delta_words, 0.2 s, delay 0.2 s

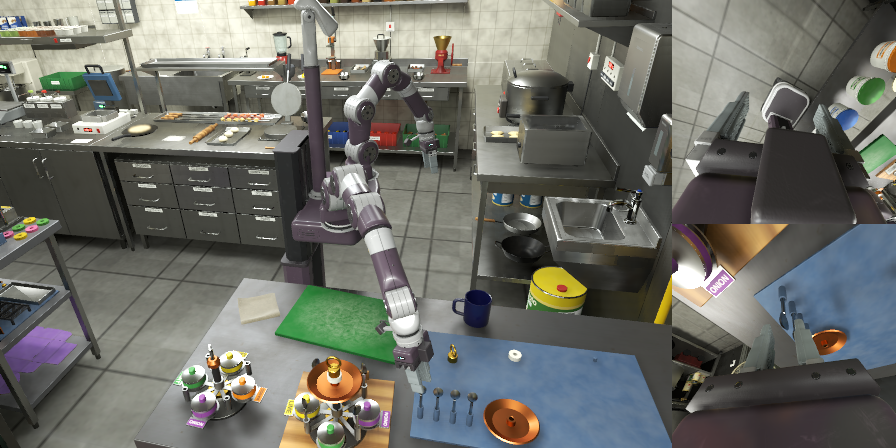R 161 907 805, 22 96 -17, 57 1 82, 31. L 363 807 1864, 16 98 -15, 9 -16 -98, 94. Base. Camera 1041, -2 50 87, 100 5 0

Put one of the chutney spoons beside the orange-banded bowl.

R right 3 down 24 near 2 tipaway 0 L near 1 B500500500
